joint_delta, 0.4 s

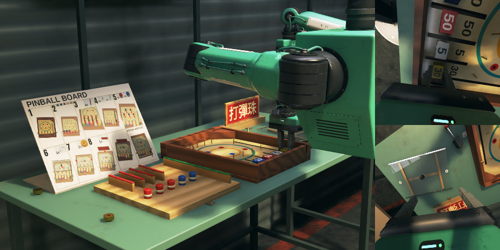R joints 95 71 -78 94 -88 106 -140, 556 -505 249, 0 0 -100, 29 96 0, 110. L joints 93 -13 -109 94 91 -71 15, 383 -201 19, 0 0 -100, 100 -1 0, 25. Torso joints 605. Base. Camera -506 1270 519, 66 -72 -23, -74 -67 -2

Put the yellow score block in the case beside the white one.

L500501500500501500499515
